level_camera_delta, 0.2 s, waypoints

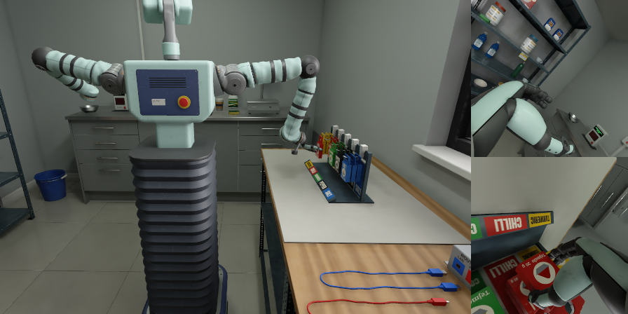R 401 409 1281, 94 32 -10, -3 35 94, 55, tips 13 9 104, 18 79 106, 4 73 105. L -838 146 1617, 1 1 100, 100 1 -1, 65, tips 13 0 104, 18 -78 105, 3 -78 105. Base. Camera 538, 0 33 94, 100 0 0

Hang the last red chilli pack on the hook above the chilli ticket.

R505500500500500498485t500512499i500498500m500491499 L500500500500500500501t500500500i500500500m500500500 B500500500
